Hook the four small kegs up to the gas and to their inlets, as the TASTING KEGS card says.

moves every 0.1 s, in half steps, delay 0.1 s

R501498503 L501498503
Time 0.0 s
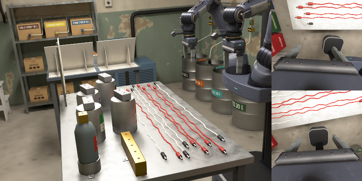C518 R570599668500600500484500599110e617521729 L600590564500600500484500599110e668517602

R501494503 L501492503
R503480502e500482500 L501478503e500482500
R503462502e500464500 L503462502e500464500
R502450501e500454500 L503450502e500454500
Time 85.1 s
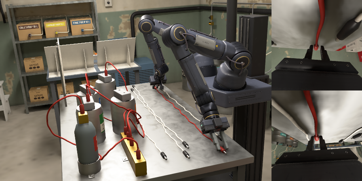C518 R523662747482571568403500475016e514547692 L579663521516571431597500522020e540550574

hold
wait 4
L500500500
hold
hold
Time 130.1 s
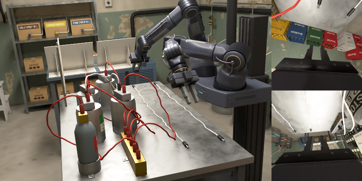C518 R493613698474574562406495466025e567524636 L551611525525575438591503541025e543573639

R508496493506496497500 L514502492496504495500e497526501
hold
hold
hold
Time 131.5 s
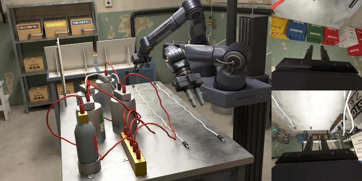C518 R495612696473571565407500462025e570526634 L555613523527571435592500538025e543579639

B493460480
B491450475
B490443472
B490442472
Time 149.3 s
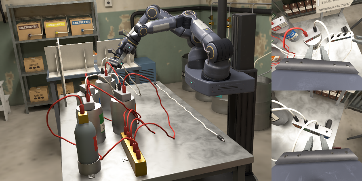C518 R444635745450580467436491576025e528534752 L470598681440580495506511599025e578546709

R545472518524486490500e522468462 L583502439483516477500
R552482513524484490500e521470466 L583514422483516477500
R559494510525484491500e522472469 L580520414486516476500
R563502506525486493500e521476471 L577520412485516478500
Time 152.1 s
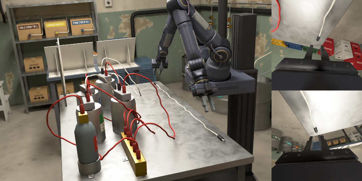C518 R529642758484581556401489487025e557530683 L578639564515579441593509536025e551519627

R498548520521488491500 L519560470488512484500
R497546517520488493500 L512560479491510488500
R499534513515490494500 L505546487493508492500
R500524512509492496500 L506532494494506494500e468556491
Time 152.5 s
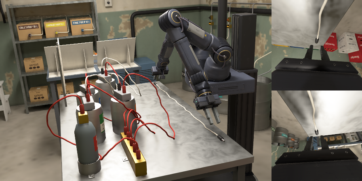C518 R528652761482573566403498477025e554550672 L581651557518572434596502528025e540537613

R501512507 L504514497497504496500e480532503
L502504501e494512503
R502500501500500500500
hold
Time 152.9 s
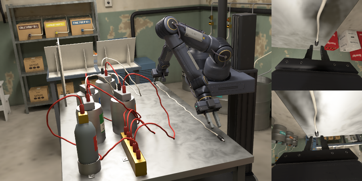C518 R528654762482571568403500474025e553557670 L581655556519571432597500526025e535545612

L502498501
hold
R501500503
R500502504 L501498503
hold
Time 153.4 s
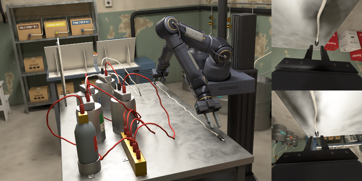C518 R528654762482571568403500474025e553557670 L581655556518571432597500526025e536544611

hold
hold
R499504513 L505504491
R496512523502500501500 L508512482500502500500
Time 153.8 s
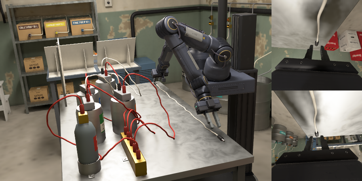C518 R528655763482571568403500474025e552557670 L581655556518571432597500526025e536544612

R493518528 L509518475
R495520529 L510520474497502501500
R494522531 L510520474
R494522527 L508520477
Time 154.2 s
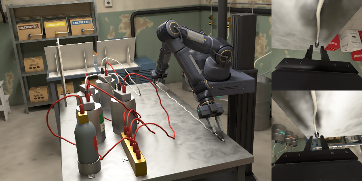C518 R526659768482570569403500474025e546561673 L583659551518570431597500525025e536549605

R497518521 L505516482
R497512514 L506512490
R499508511e483504514 L504506493e498510495
R499506506 L502504497e495506502
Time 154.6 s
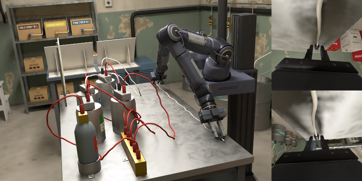C518 R525662772482570569403500474025e540565677 L584662547517570431597500525025e537553600

hold
hold
hold
R503498502500500500475 L503498502500500500475
hold
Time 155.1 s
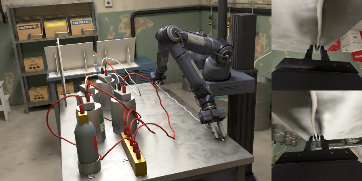C518 R525663773482570569403500474025e539565678 L583663546517570431597500525025e537554600

R501500503
hold
hold
hold
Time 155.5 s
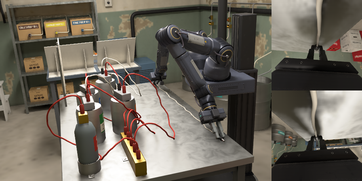C518 R525663773482570569403500474016e539566678 L584663547517570431597500525015e537554600

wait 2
R504488497 L501486507e511478497
R505474491497502501500 L498470512502498501500e522454498
R507456483494504503500 L496446519504496505500e537420507
R507442479490508506500 L494426527506494510500e557390516
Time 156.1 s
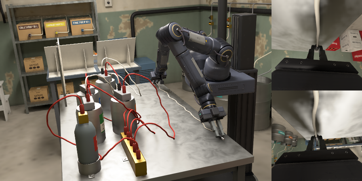C518 R525660772482571568403500475015e540562678 L583660548518571431597500525015e539549599

R508430477483512509500 L491408532508490514500e577368539
R506428478480516512500 L488402534511486518500e577370575
R502430480477518512500 L479406537513484519500e566390603
R501438482478518511500 L473418535513484519500e543422620
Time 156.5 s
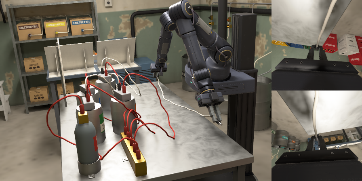C518 R526645766483578560402490485015e550535685 L581640554515577438594509533015e557518613

R493442484478516511500 L463424534511484518500
R482444487478516511500 L451426534511484518500
R470442488477518512500 L439422535512484520500
R460442489477518512500 L436418537512484520500
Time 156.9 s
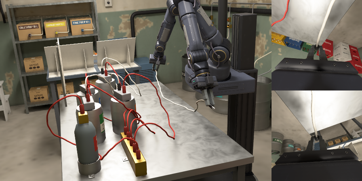C518 R525634763483585551402482497015e558521693 L574626561512583446589516544015e558513636

R453438490476520514500 L434416541513484521500
R449438489474520513500 L433416542513482521500
R450438488474520513500 L433422545515482522500e514522577
R450440490474520513500 L431436549514482519500e518514558
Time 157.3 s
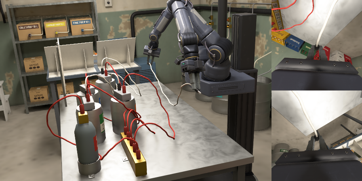C518 R515621760481591537405474515015e566511703 L559609569504589455579525556015e556520665

R447440489476518514500 L426448555514482519500e516514550
R442448488474518513500 L418462564515482522500e510520547
R435458489474520513500 L413474568515484522500e511520543
R428470489473520515500 L412478572515484522500e511520538
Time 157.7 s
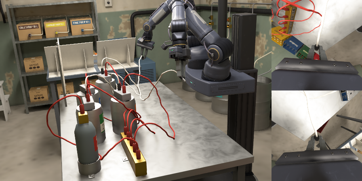C518 R504609758476594524411469533015e570506711 L543597581495593464568530567015e559524677

R422478488473520515500 L412480572515482522500e511518534
R418482486473520515500 L411480574515482522500e510518531
R418484486474520513500 L412480572513482521500e508518527
R420486487476518514500e455516523 L412480570513484521500
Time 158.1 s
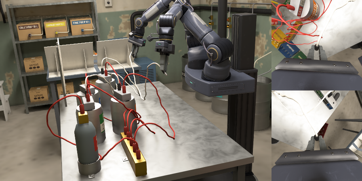C518 R487604756470595510420469552015e563507718 L524593597485595472554532578015e562529685

R417484488475518516500e455518523 L410480571515484522500
R417484488473520515500e455520523 L411478569515482522500
R419482489473520515500e455520523 L413478568515482522500
R417482488473520515500 L410478571515484522500
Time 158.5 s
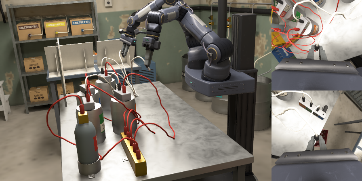C518 R469602754461592498431473567015e554510722 L506588612474594479539531587015e563532690

R420484487476518514500 L412478567515484522500
R420484487476520514500 L411476565515484522500
R417482488473520515500 L405478555515484522500
R417482488473520515500e456534517 L402480536513484521500
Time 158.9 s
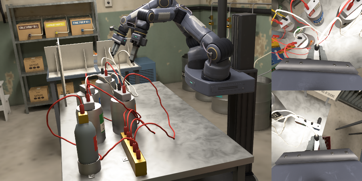C518 R452598751451586488445480581015e545515727 L487584627462591485523526594015e562536693

R416482490473520515500e456538512 L396482517514482524500
R419482489476520514500 L393484499514482524500
R425490490476518514500 L388484487514482524500
R440508492480516512500 L384486481514484524500
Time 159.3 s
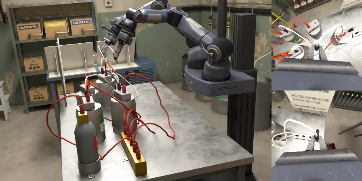C518 R434595750441578480458492591015e536523730 L465580632450586488508518598015e554540689

R457534494485512510500 L385488479514484524500
R481564496492506507500 L389494477514482524500
R499590502e472536514 L396508476512482523500
R511604504499502502500e472538514 L414532477512486520500
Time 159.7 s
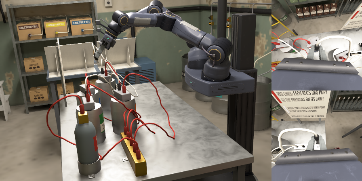C518 R424602748434571477467500594015e530529734 L440578629439578489493508599015e542544677

R517608503e471540518 L436554480509490517500
R518604501e472542521 L463572484506494510500
R515598502 L484580488502496505500
R511580501 L495574493
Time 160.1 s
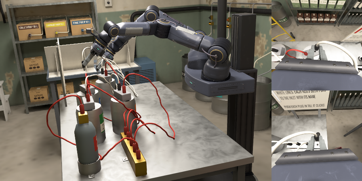C518 R426625749433571477467500595015e524537738 L425589626432572489485500599015e534553671

R508560502 L501560494
R504536500 L505538496
R504518497 L504522497e495520502
R504504497
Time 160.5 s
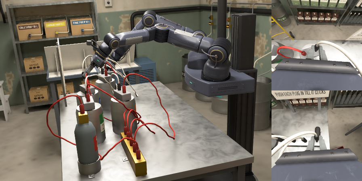C518 R427639750433571477467500595015e521544741 L425602626431571489484500599015e533559672

hold
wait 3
L504498497
R502496497
L505498498
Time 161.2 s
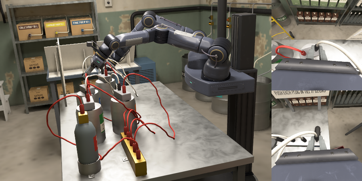C518 R427639750433571477467500595015e520544742 L425603625431571489484500599015e533560672

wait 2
R504498497
L502500497
R504502497 L502504497
R504506497 L501508498502500501500
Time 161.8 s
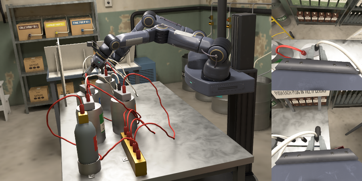C518 R427639749433571477467500595015e520544741 L425603625431571489484500599015e533560673

R504510497 L503508499
R503510499 L503508499
R503510499 L503510499
R503508499 L503510499
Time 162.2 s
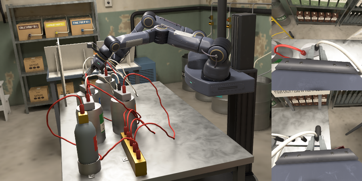C518 R427641749433571477467500595015e520545742 L425605625431571489484500599015e533560673

R503508499 L504510497
R503508499 L503508499
R503510499 L503508499
R503508499 L503508499
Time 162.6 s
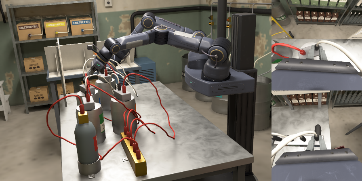C518 R427643749433571477467500595015e519546742 L425607625431571489484500599015e533561673

L503508499
hold
hold
R504502497
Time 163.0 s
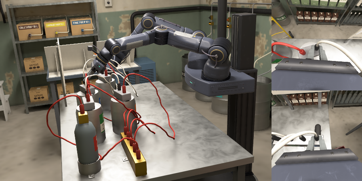C518 R427644749433571477467500595015e519547743 L425608625430571489484500599015e532562673

hold
hold
R503508499499500497500 L503508499
R503516499 L503516499
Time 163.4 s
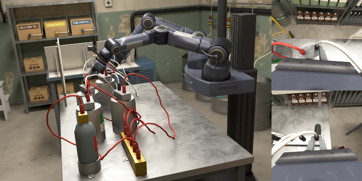C518 R427644749433571477468500595015e519547743 L425608625430571489484500599015e532562673

R504522497 L503524499499500497500
R504526497e491522492 L503530499
R504530497500500496500 L503534499
R504528497 L501532498501500494500
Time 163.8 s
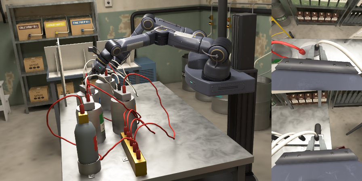C518 R427646749433570477468500595015e518549743 L425610625430570488484500599015e532563673

R504516497 L503520499
R504506497502498497500 L503508499503500495500
R504500497 L503500499502500497500
R504496497501500498500 L503496499
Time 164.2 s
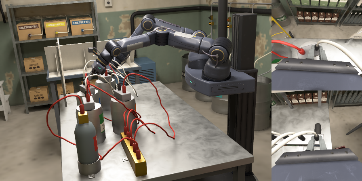C518 R427647749433570477467500595015e518550742 L425610625430570488484500599015e532563673

R504494497
L503494499
hold
hold
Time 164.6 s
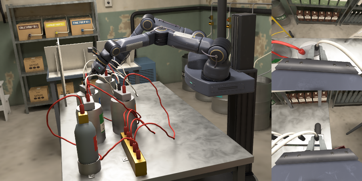C518 R427647749434571477467500595015e518549742 L425610625431571489484500599015e532562673

R504494497500500500514 L503494499501500503514
R504494497500500500510 L503494499501500503510
hold
L503494499500500500500
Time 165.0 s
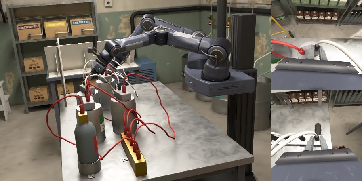C518 R427646749434571477467500595029e518549742 L424610625431571489484500599018e532562673

hold
hold
R506498501 L507502499
R512496502 L513498501
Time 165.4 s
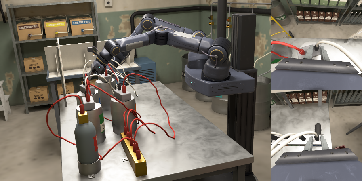C518 R427646749434571477467500595025e518548742 L425610625431571489484500599025e532562673

R524492507 L526490503
R535484511 L541482505
R550474517500500500515 L558470507500500500515e530474537
R560462520 L570456510e537468544
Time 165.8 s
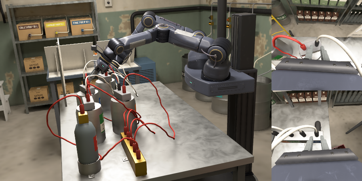C518 R433644751434571477468500595025e520545744 L431607626431571489484500599025e535559677

R566450521 L580448513500500500535
R571436521 L587444517
R573426521500498500532 L597450520
R570422519 L602464523e569464553
